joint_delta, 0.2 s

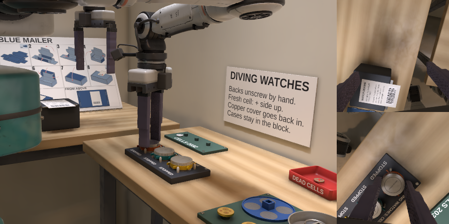R joints 92 26 -101 102 -91 79 153, 427 -79 41, 0 0 -100, 98 22 0, 44. L joints 101 40 -91 83 98 -97 43, 526 234 180, 0 0 -100, 0 -100 0, 128. Torso joints 347. Base. Camera -191 -619 277, 77 61 -20, 62 -78 3

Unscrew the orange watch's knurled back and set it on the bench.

R498500503500498502270490 B500500500
